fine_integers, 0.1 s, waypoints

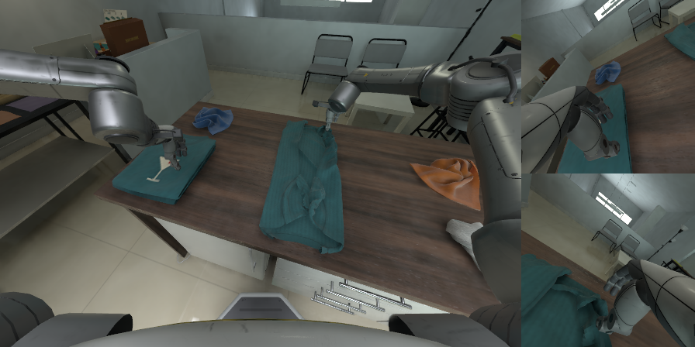R 849 -316 917, 14 -6 -99, 91 -38 15, 49, tips 13 18 134, 25 83 135, 6 84 135, -11 84 131. L 521 251 1002, 0 0 -100, -99 -13 0, 42, tips 14 -21 134, 25 -80 136, 7 -80 135, -11 -81 131. Base. Head 0 49. Camera 135 0 1377, 66 0 -75, 0 -100 0
84858,-31648,91651,25057,16691,1296,4923,1326,1827,13423,2485,8346,13534,644,8394,13512,-1133,8378,13091,52131,25055,100153,23598,-20723,19,4243,1378,-2148,13425,2452,-8011,13571,684,-8009,13517,-1128,-8077,13146,0,0,0,8,8493

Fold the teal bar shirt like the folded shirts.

85548,-31801,89466,25081,16851,1191,4867,1358,1828,13426,2481,8319,13535,640,8397,13508,-1130,8392,13094,52093,25009,100181,23681,-20662,60,4336,1402,-2077,13418,2448,-7983,13522,681,-7985,13513,-1125,-8062,13142,0,-1,-2,135,8408
